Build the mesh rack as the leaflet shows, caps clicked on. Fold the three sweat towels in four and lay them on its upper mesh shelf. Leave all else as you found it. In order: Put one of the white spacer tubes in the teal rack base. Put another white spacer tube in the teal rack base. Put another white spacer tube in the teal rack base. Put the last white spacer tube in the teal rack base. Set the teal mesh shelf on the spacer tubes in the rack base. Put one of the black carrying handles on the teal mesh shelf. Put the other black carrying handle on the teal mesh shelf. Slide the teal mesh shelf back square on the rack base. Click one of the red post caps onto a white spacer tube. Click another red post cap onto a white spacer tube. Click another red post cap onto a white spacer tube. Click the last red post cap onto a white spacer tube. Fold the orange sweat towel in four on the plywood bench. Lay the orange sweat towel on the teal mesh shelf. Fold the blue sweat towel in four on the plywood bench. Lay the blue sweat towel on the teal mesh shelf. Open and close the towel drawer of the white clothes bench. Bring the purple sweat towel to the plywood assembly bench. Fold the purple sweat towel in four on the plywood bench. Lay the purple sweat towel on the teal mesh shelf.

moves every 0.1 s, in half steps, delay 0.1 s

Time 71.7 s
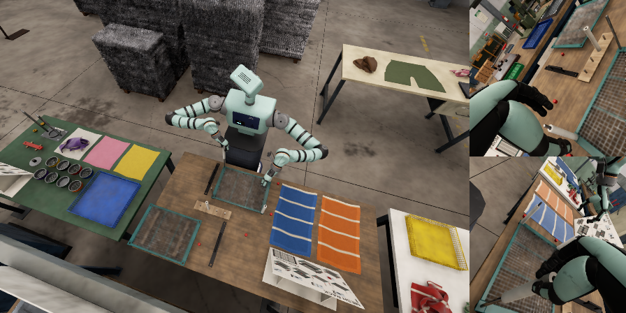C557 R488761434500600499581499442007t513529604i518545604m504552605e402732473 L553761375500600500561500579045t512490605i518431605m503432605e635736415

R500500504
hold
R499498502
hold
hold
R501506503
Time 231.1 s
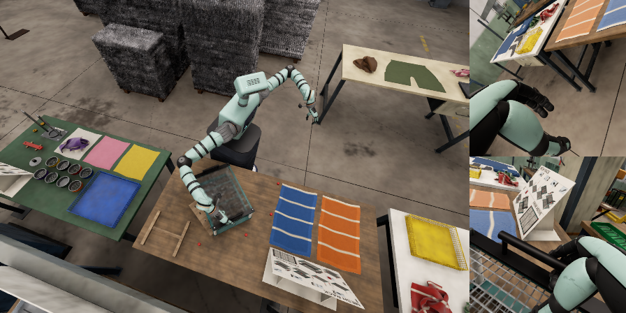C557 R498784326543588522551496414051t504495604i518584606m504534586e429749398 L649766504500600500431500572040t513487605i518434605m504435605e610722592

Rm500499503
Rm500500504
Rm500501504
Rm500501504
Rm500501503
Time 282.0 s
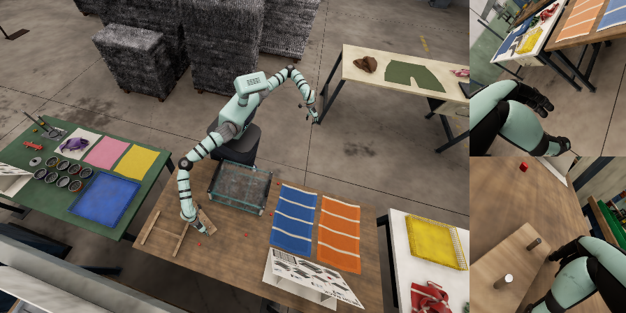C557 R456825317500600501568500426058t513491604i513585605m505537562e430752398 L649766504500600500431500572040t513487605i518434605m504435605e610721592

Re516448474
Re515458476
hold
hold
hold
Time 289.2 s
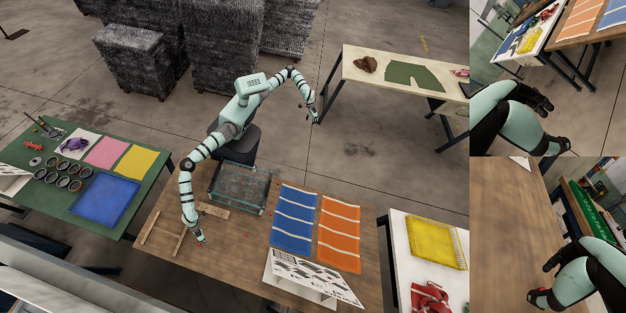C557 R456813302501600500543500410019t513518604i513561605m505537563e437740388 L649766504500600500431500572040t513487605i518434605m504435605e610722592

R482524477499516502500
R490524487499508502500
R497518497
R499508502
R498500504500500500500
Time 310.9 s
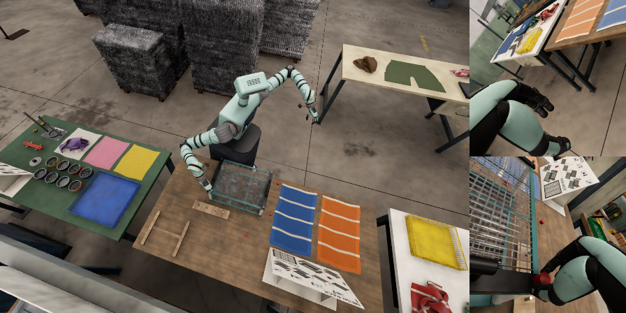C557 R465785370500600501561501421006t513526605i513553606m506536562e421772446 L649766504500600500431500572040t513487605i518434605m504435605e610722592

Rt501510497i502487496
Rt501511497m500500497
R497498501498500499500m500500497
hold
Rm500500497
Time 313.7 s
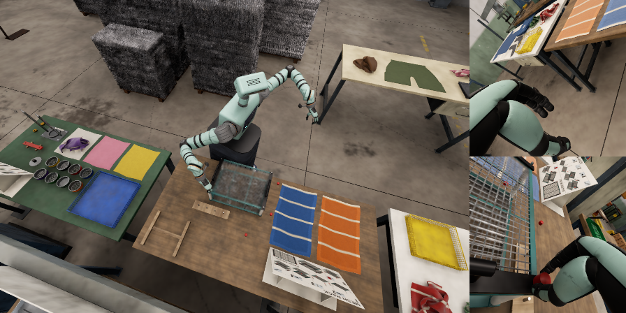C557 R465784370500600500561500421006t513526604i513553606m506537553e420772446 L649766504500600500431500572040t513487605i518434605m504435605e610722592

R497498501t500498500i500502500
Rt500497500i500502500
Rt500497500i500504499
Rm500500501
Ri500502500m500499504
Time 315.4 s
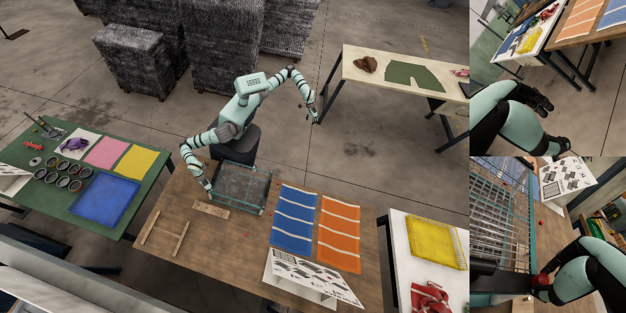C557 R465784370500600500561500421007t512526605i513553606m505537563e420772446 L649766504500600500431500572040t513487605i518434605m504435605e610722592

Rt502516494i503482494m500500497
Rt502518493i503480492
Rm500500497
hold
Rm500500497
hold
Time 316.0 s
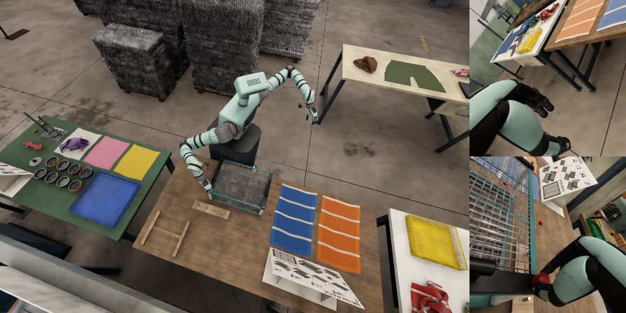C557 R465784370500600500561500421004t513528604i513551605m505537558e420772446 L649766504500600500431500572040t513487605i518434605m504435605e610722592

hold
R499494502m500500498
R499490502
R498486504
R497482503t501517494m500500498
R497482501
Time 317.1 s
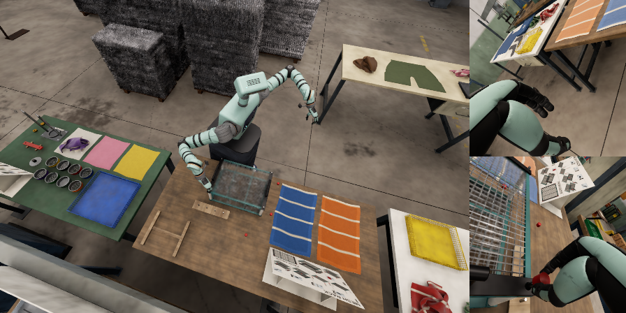C557 R465780370500600500561500421004t512527604i513551605m505538553e418768445 L649766504500600500431500572040t513487605i518434605m504435605e610722592

hold
R497500501
R497502501
R500504500
R500506500
R500508500
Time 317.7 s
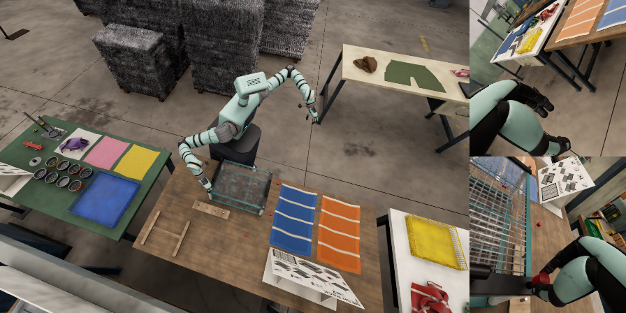C557 R465781370500600500561500421005t512527604i513551605m505538552e419768445 L649766504500600500431500572040t513487605i518434605m504435605e610722592

R500508500
R497506501
R497506501e506512501
Re504510500
R497502501
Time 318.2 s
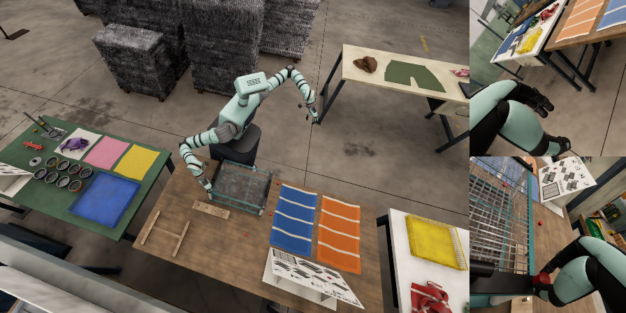C557 R465783370500600500561500421004t512528604i513551605m505538552e420771446 L649766504500600500431500572040t513487605i518434605m504435605e610722592

hold
hold
hold
R498500504t504521492i504478490
R498504504t504522491i504477490
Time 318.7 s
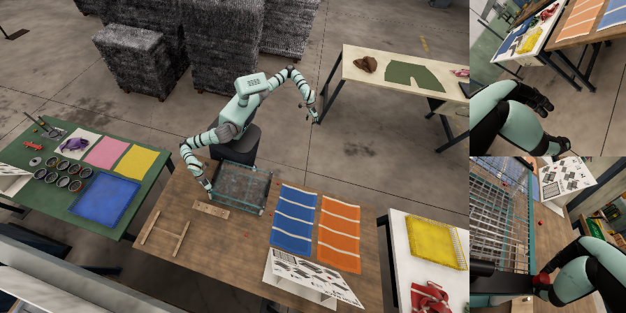C557 R465784370500600500561500421004t512528604i513551605m505538552e420771446 L649766504500600500431500572040t513487605i518434605m504435605e610722592

hold
hold
Ri504476489
hold
hold
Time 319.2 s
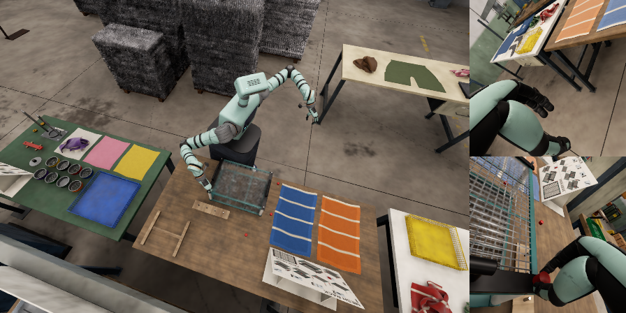C557 R465785370500600500561500421004t513528604i514551606m505538552e420772446 L649766504500600500431500572040t513487605i518434605m504435605e610722592

R499500502
hold
hold
R497500501
hold
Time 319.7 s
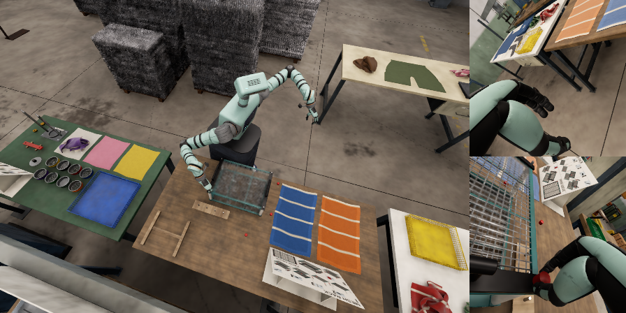C557 R465785370500600500561500421004t512528604i514551606m505538552e420772446 L649766504500600500431500572040t513487605i518434605m504435605e610722592

hold
R499502502
hold
hold
hold
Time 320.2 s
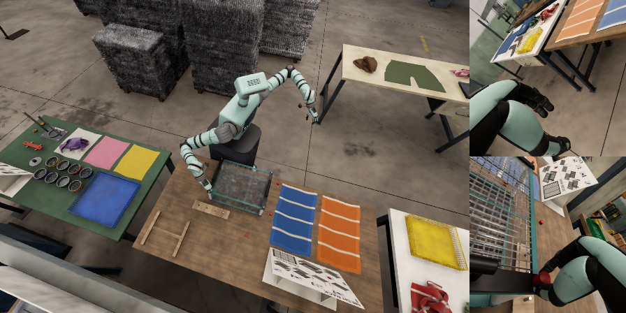C557 R465785370500600500561500421004t512529604i514551606m505538552e421772446 L649766504500600500431500572040t513487605i518434605m504435605e610722592

hold
R497506501
R497508501
hold
hold
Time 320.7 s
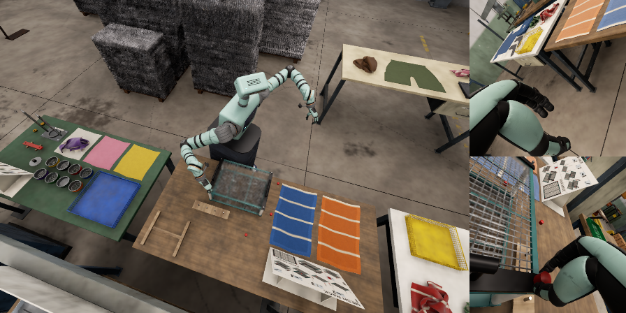C557 R465785370500600499561499421004t512529603i514551605m505538552e421773446 L649766505500600500431500572040t513487605i518434605m504435605e610722592

Rt506521492
hold
hold
R499508502
R499512502
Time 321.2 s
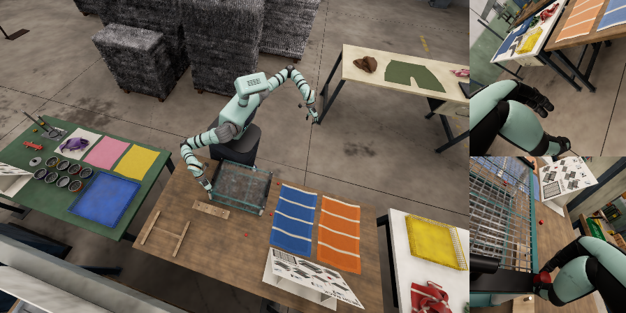C557 R465785370500600499561499421004t513528604i514551605m505538552e421773446 L649766504500600500431500572040t513487605i518434605m504435605e610722592

hold
hold
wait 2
R497506501t503511497i501487496
R497502501t499500500i500499500
R497498501t500499500i500501500
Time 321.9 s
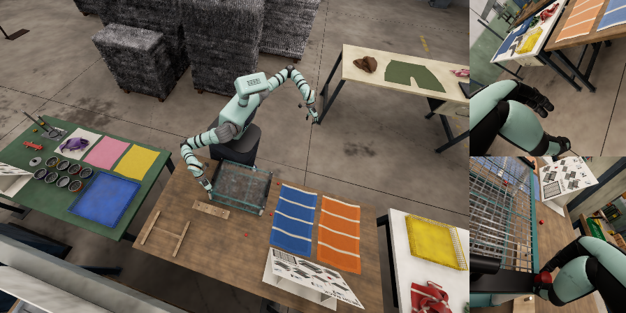C557 R465786370500600499561499421004t513528604i514552606m505538552e421773446 L649766504500600500431500572040t513487605i518434605m504435605e610722592

R497494501t500499500i500501500
R498494499t501498500i501501500
R500494500t500497500i500502500
R499494502t500492500i500506499m500499504
Rt500494500m500498506
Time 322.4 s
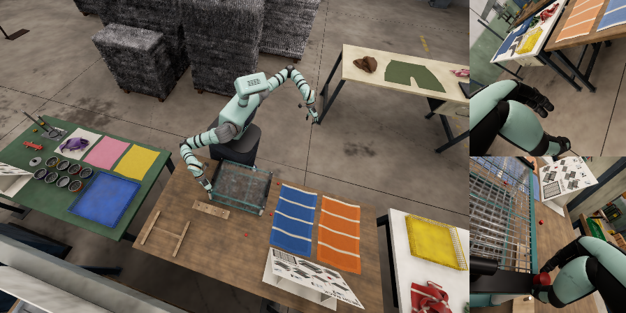C557 R465785370500600500561500421009t513525604i514555606m505538552e420772446 L649766504500600500431500572040t513487605i518434605m504435605e610722592

Ri499504499m500499507
Ri499501500m500500505
Rm500500504
R500494500
R500490500m500500502
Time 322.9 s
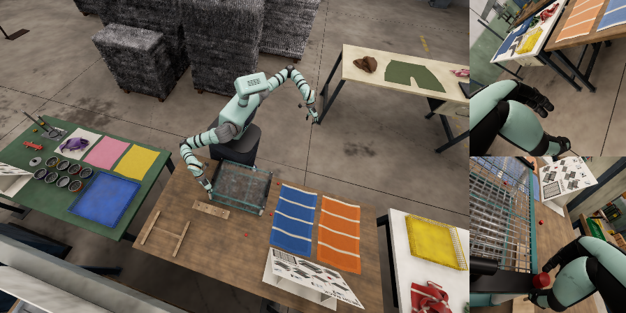C557 R465785370500600500561500421016t512520604i513560605m505536561e420772446 L649766504500600500431500572040t513487605i518434605m504435605e610722592

R497484501
R497478501e494486493
R497478503e496488494
R495482507
R489488510
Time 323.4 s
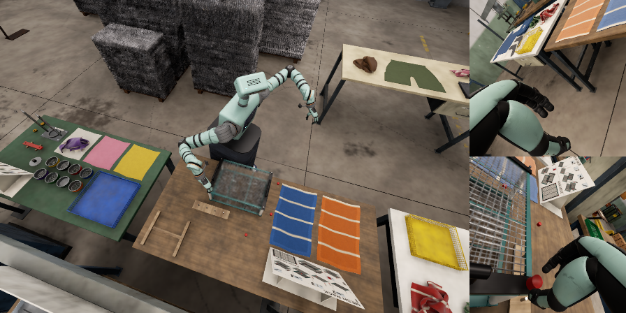C557 R464780370500600500561500421016t512519604i513560605m505536562e419768445 L649766504500600500431500572040t513487605i518434605m504435605e610722592

R485494515
R485498515
R488500512
R492500508
R496502505
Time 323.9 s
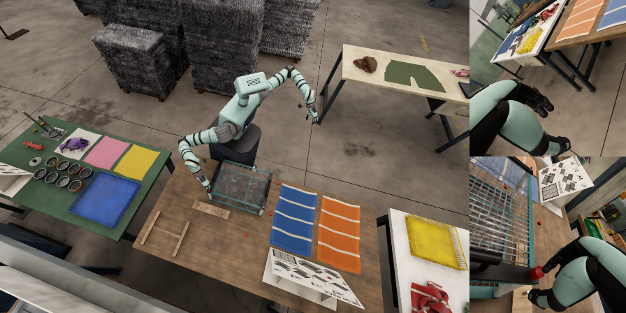C557 R461780374500600500561500421016t512519604i513560605m505536562e418768450 L649766504500600500431500572040t513487605i518434605m504435605e610722592

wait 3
R498498499
hold
R500500500
R500502500
R500502500
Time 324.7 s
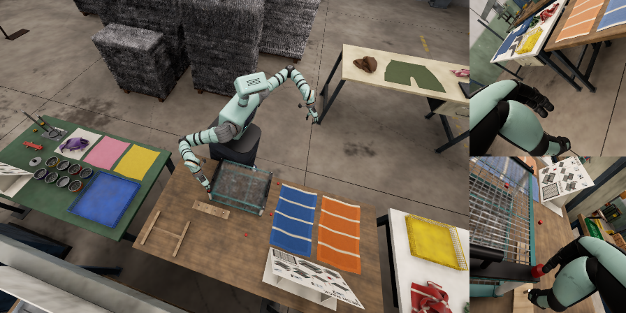C557 R461780374500600500561500421016t512519604i513560605m505536562e419768451 L649766504500600500431500572040t513487605i518434605m504435605e610722592

R500502500
hold
hold
R498506499
R498510499
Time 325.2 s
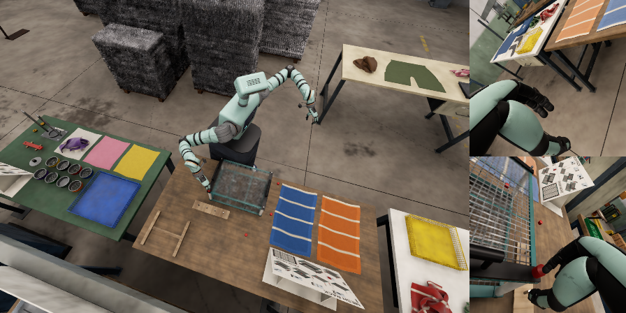C557 R461781374500600500561499421016t512519604i513559605m505536562e419768451 L649766504500600500431500572040t513487605i518434605m504435605e610722592

Ri500501501
R498510499
Ri500501501
hold
Ri500502501
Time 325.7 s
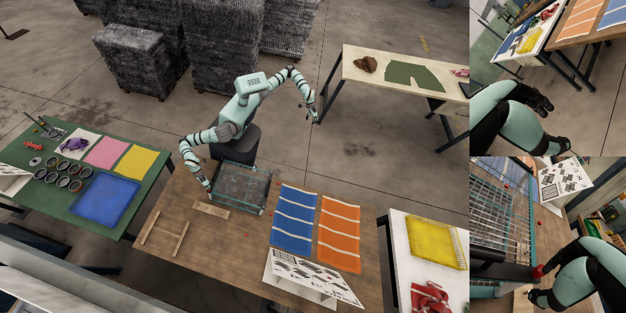C557 R461781374501600499561499421016t512519604i513559605m505536562e419769451 L649766505500600500431500572040t513487605i518434605m504435605e610722592

hold
hold
R496514498
R497516497
R497516497
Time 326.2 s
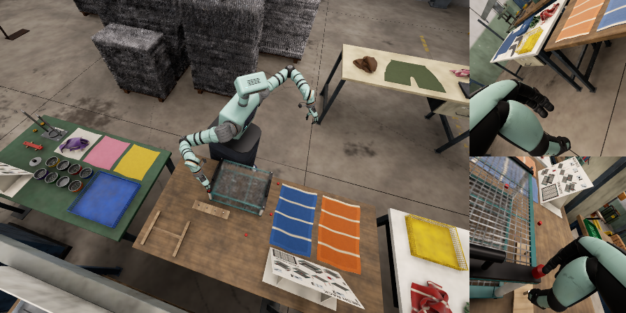C557 R461781374501600499561498421016t512519604i512559605m505536562e419769451 L649766505500600500431500572040t513487605i518434605m504435605e610722592

R497516497
R497516497i500503500
hold
hold
Ri500504501
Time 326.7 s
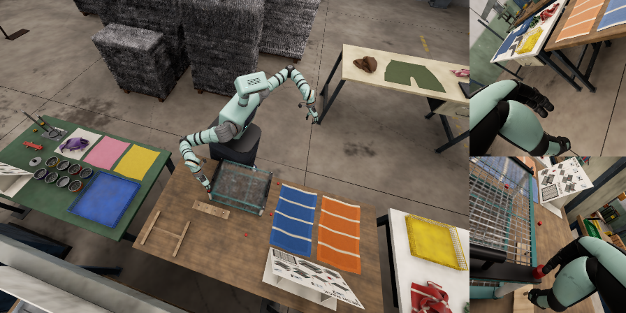C557 R461781374501600498561498421016t512519604i513558605m505536562e419770451 L649766505500600500431500572040t513487605i518434605m504435605e611722592

hold
R495514496
Ri500504502
R496514494
Ri499505502
Ri499506501
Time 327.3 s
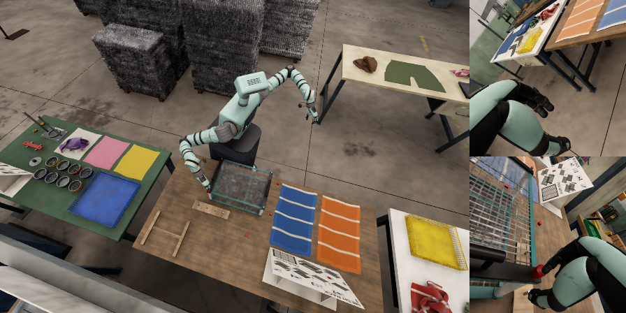C557 R461781374501600498561498421015t512519604i513558605m505536562e419770451 L649766505500600500431500572040t513487605i518434605m504435605e610722592

hold
Ri499507501
Ri499507501
hold
R495518496i499508501
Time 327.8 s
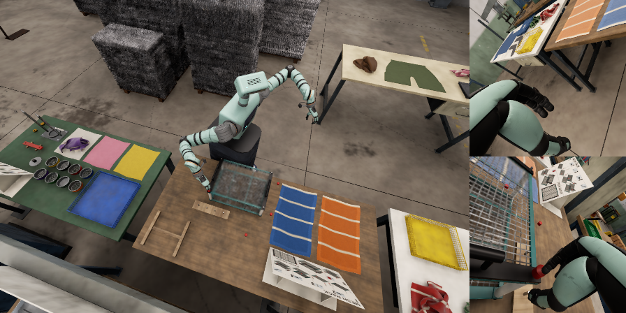C557 R461781374501600498561498421015t512519604i513558605m505536562e419770451 L649766505500600500431500572040t513487605i518434605m504435605e611722592

R494520493
hold
hold
Ri499507502
hold
hold
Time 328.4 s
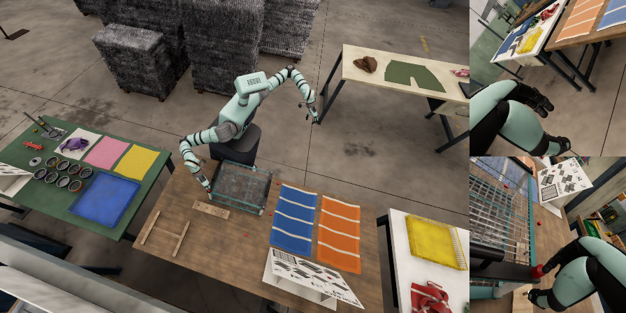C557 R461781374502600498561498421016t512519604i513559605m505536562e420770451 L649766505500600500431500572040t513487605i518434605m504435605e611722592

hold
R496514494e503508497
R496510494i498508501
R499500493
R501492492
R511492490
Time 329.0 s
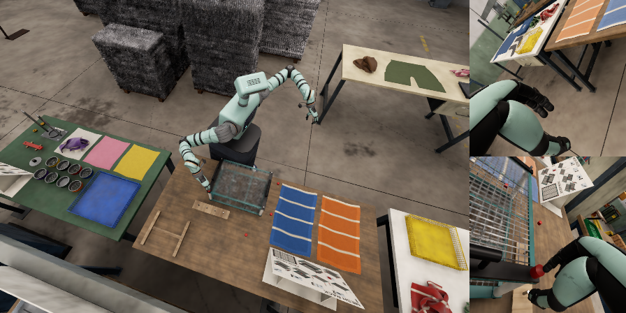C557 R461781373501600499561499421019t512519604i512564606m505536562e419770450 L649766504500600500431500573040t513487605i518434605m504435605e611722592

R518496488i501496499
R516504489i501494499
R509512493i501494499
R506516496
R501516498
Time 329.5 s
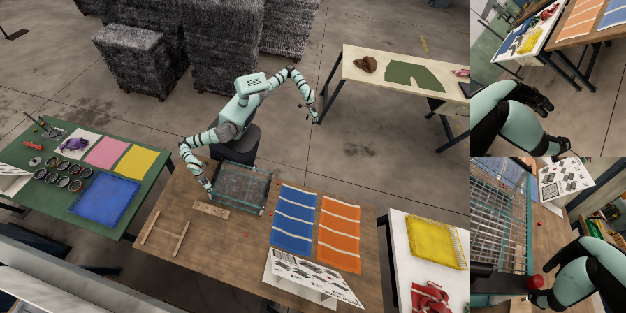C557 R465782370500600500561500421017t512519604i512561605m505536562e419769446 L649766504500600500431500572040t513487605i518434605m504435605e610722592

R498510499
R499506502
hold
hold
hold
Rt500503500i500495500
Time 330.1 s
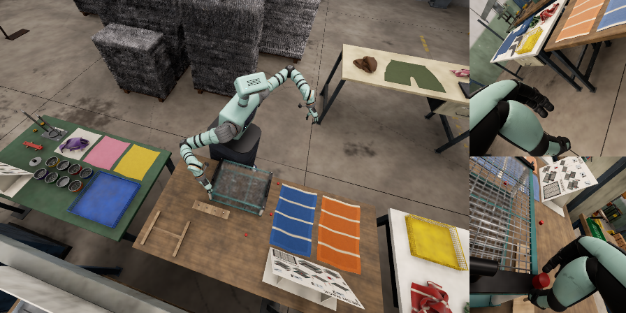C557 R465785370500600500561500421017t512519604i512560605m505536562e420771446 L649766504500600500431500572040t513487605i518434605m504435605e610722592

hold
Rt500503500i500495500
Rt500503500i500494500
Rt500503500
Rt500503501i500498500
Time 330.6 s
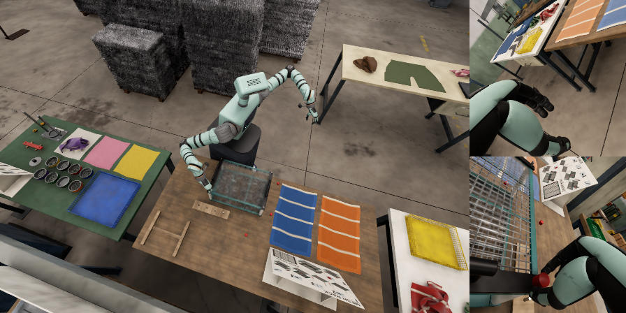C557 R465785370500600500561500421010t513523604i513554606m505536562e420771446 L649766504500600500431500572040t513487605i518434605m504435605e610722592

Rt500503500i500500499
R497498501t500504500
Rt500505500
hold
Rt500502499i501497499
Rt500505498i501492498m500500498
Rt500506498i501491498m500500497
Rt500507498
Rm500500497
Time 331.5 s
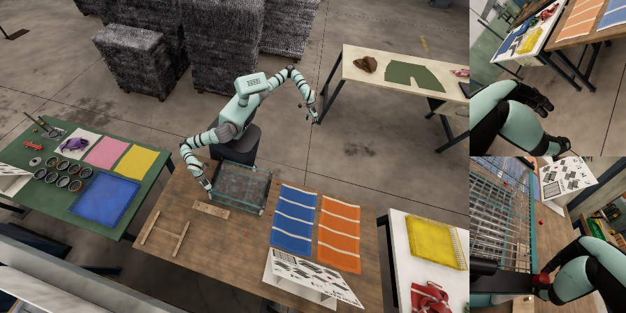C557 R465785370500600500561500421005t513527604i513553605m505537560e420771446 L649766504500600500431500572040t513487605i518434605m504435605e610722592

Rm500500497
Rt501507498
Rm500500497
R497494501
Re502502496
R499492502m500500498
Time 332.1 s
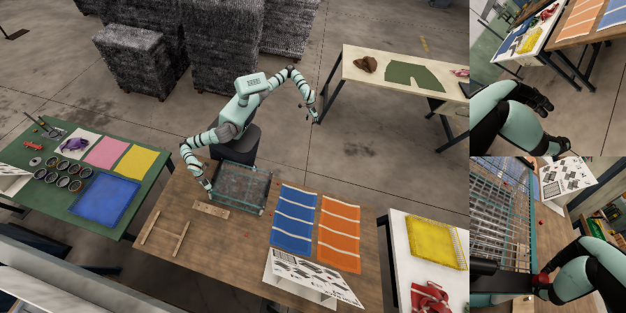C557 R465785370500600500561500421005t513528604i513553605m506537556e420771446 L649766504500600500431500572040t513487605i518434605m504435605e610722592

hold
hold
Rt500507498m500501498
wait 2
Rt500503499i501496499
R497496501t501500500i500501500m500499501
Rt500499500
R499498502t500498500i500502500
Rt500498500i500502500
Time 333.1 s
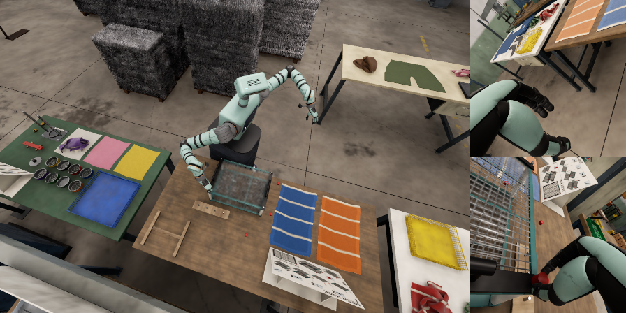C557 R465784370500600500561500421007t514526605i513555606m506537553e420772446 L649766504500600500431500572040t513487605i518434605m504435605e610722592

Rt500497500i500502500
Rt500493500i500505500m500500503
Ri500504500m500500505
Rm500500507
hold
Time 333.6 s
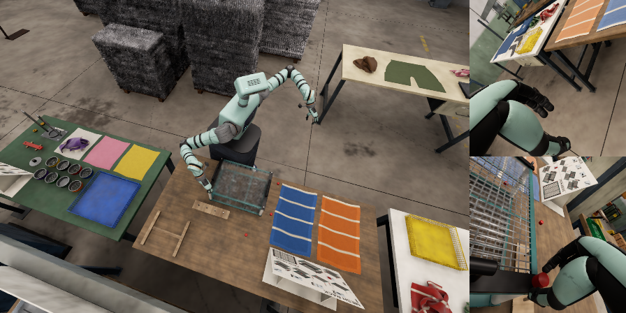C557 R465785370500600500561500421016t513519605i513560606m506537557e420772446 L649766504500600500431500572040t513487605i518434605m504435605e610722592

R500494500m500500504
R500488500
R497478501
R497466501
R498460495
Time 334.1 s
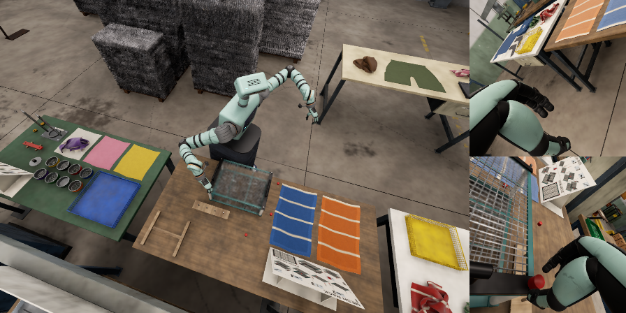C557 R465781370500600500561500421018t513518604i513561606m506536562e419770445 L649766504500600500431500572040t513487605i518434605m504435605e610722592

R494462484e489470476
R491466475e490474472
R490474474e496478470
R492482477e496486479
R496486485e497490486
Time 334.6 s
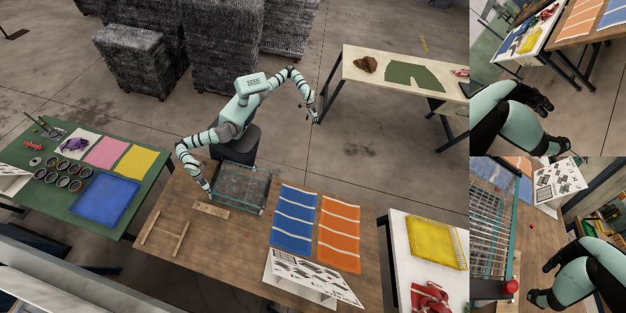C557 R463773364500600500561500421018t513518604i513561606m506536562e416762439 L649766504500600500431500572040t513487605i518434605m504435605e610722592

R495490491e499496491
Re502502494
hold
hold
hold
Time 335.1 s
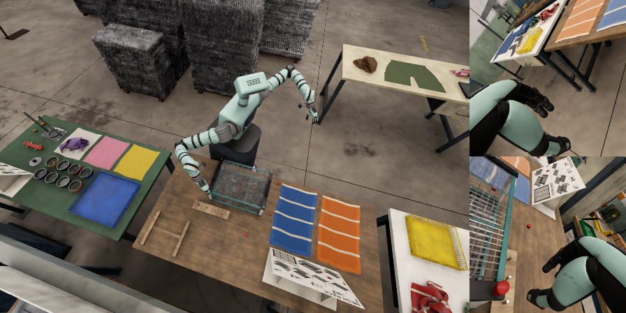C557 R462771363500600500561500421018t513518604i513561606m506536562e416760437 L649766504500600500431500572040t513487605i518434605m504435605e610722592

Re497490503
Re486462513
Re481442518
Re483436519
Re487434516
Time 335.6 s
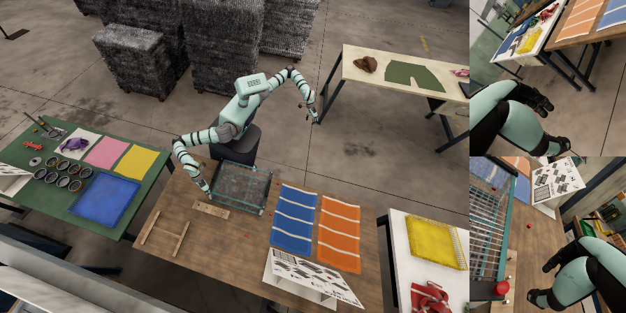C557 R463771363500600500561500421018t513518604i513561606m506536562e413753439 L649766504500600500431500572040t513487605i518434605m504435605e610722592

Re491452511
hold
hold
hold
hold
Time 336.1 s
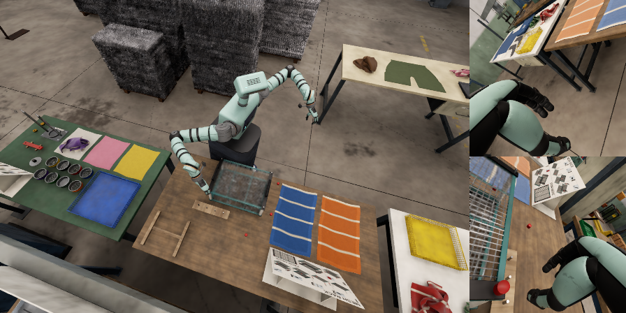C557 R462772363500600500561500421018t513518604i513561606m506536562e411743441 L649766504500600500431500572040t513487605i518434605m504435605e610722592

R510498491e506518481
R523498477500498500500e510532456
R538498462500496500500e515536435
R548498449500496500500e523540416
R556502441500496500500e535550408
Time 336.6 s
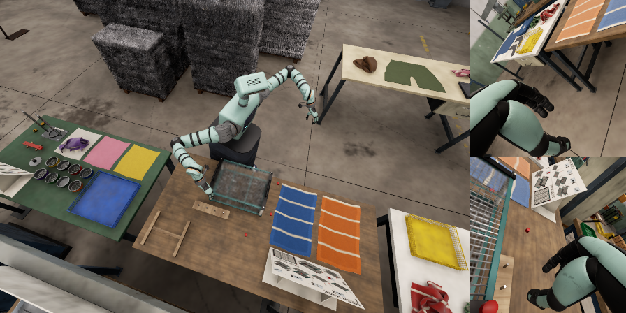C557 R469772356500600500563500422018t513518604i513561606m506536562e413749433 L649766504500600500431500572040t513487605i518434605m504435605e610722592

R559500438500494500500e542542407
R561498439499494502500e538514416
R560500441497494501500e537496424
R560498441498494499500e540490428
R558500440498496499500
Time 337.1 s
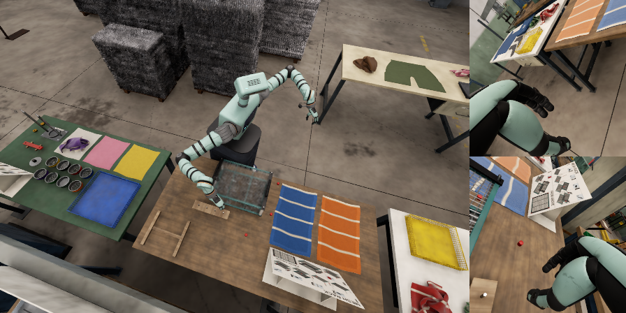C557 R486773339500600501567501426018t513518604i513561606m506537562e424755408 L649766504500600500431500572040t513487605i518434605m504435605e610722592

R558500440498496499500
R559502443498494499500
R562512446498494499500
R562522453498496499500
R562534461498496499500
